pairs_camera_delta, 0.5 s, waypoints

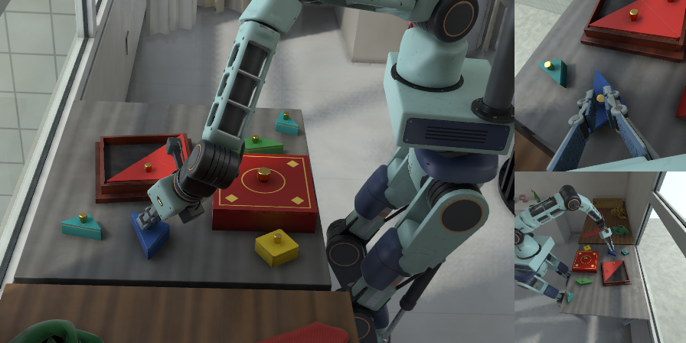R -203 89 1431, -47 36 81, 74 -34 58, 14. Camera 943, 7 -83 -56

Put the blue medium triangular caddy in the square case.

position x=+1 y=-10 z=-5 grip=-14
